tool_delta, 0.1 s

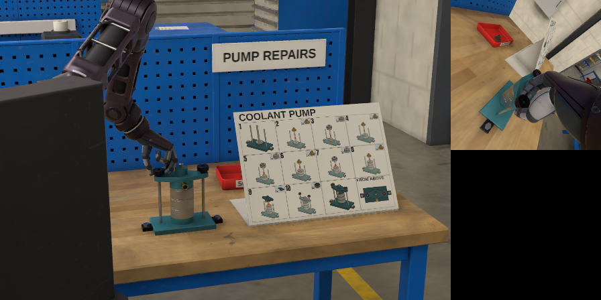R -167 557 1630, 1 100 0, 94 -1 34, 23, tips 13 21 104, 20 55 105, 5 56 105, -8 34 48, -18 34 44. Base. Camera 712, 0 30 96, 100 0 0

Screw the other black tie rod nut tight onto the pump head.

R501500500500500556485t502512497i499495498m500495498r500501499l500501500 B500500500
